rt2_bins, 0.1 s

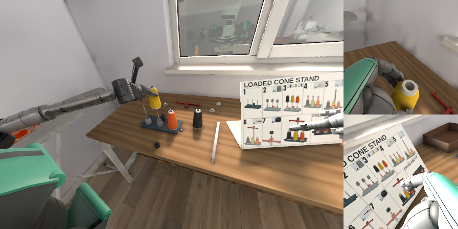R 551 -129 237, 46 55 -70, 77 -64 1, 96, tips 15 -12 123, 23 106 124, 6 106 125, -10 40 66, -21 39 60. L 530 424 232, 76 -17 -62, -23 -97 -2, 38, tips 14 -21 124, 24 -72 125, 7 -74 126, -10 -43 56, -22 -42 51. Base. Head 33 28. Camera 164 49 483, 63 47 -61, 53 -84 -11

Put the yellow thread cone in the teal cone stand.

0 128 128 128 128 128 128 0 128 128 128 128 128 128 128 128 128 128 128 128 128 128 128 128 128 123 128 128 128 195 128 128 128 128 128 128 128 128 128 128 128 128 128 128 128 128 128 128 128 128
